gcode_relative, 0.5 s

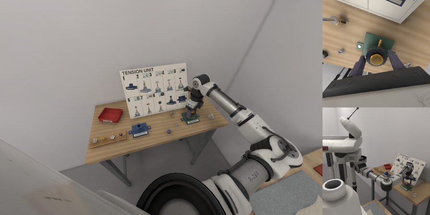R 740 14 50, 0 0 -100, 92 -39 0, 64. Base. Head 21 45. Camera 246 29 557, 66 25 -71, 36 -93 0

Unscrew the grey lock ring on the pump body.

G91 G1 X-0.4 Y0.0 Z0.1 A-0.1 B-0.2 C17.1 S47.0
